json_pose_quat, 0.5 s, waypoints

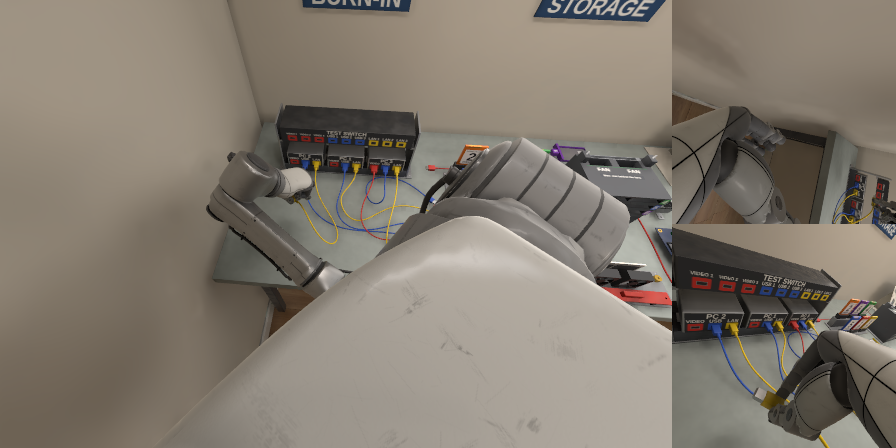R 492 -304 143, 14 -2 -99, -19 -98 -1, 1, tips 16 37 134, 17 62 135, 7 48 68, -11 46 60. L 206 228 51, 33 -93 16, -67 -11 74, 104, tips 9 10 133, 25 -112 135, 6 -113 135, -11 -113 131. Base. Head -47 59. Camera 99 -47 751, 36 -38 -85, -73 -69 0
{"right": {"position": [0.492, -0.304, 0.143], "rotation": [0.003, 0.993, -0.094, 0.072], "gripper": 0.001, "thumb": [0.016, 0.037, 0.134], "index": [0.017, 0.062, 0.135], "middle": [0.007, 0.048, 0.068], "ring": [-0.011, 0.046, 0.060]}, "left": {"position": [0.206, 0.228, 0.051], "rotation": [0.655, 0.638, -0.126, 0.386], "gripper": 0.104, "thumb": [0.009, 0.010, 0.133], "index": [0.025, -0.112, 0.135], "middle": [0.006, -0.113, 0.135], "ring": [-0.011, -0.113, 0.131]}, "base": [0.000, 0.000, 0.000], "head": [-0.814, 1.022]}

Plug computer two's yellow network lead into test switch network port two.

{"right": {"position": [0.414, -0.478, 0.169], "rotation": [0.030, 0.937, -0.341, 0.065], "gripper": 0.000, "thumb": [0.021, 0.076, 0.115], "index": [0.025, 0.025, 0.115]}}
